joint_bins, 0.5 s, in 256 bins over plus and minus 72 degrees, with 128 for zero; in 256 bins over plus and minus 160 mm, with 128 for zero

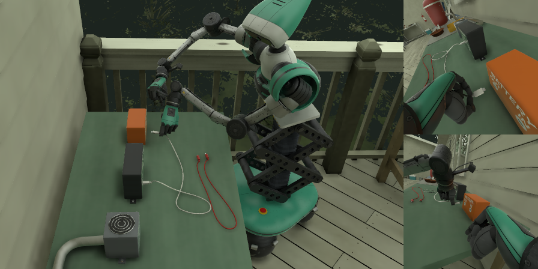R joints 108 60 -125 86 7 40 97, 563 -184 775, -8 62 -78, 69 60 41, 0, tips 21 44 80, 17 46 124, 6 44 75, -10 40 66, -22 38 60. L joints 53 -10 -38 75 -26 -114 112, 601 32 758, 29 -5 -96, -17 -99 0, 0, tips 16 -40 106, 19 -55 109, 7 -45 63, -10 -43 56, -22 -42 51. Torso joints 149. Base. Camera 812 1542 1933, -20 -77 -61, -97 22 5

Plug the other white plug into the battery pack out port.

128 128 128 128 128 128 128 0 128 128 128 128 128 128 128 128 128 128 128 128 128 128 128 139 117 143 106 127 126 120 0 128 128 128 128 128 128 128 128 128 128 128 128 128 128 128 127 128 128 128
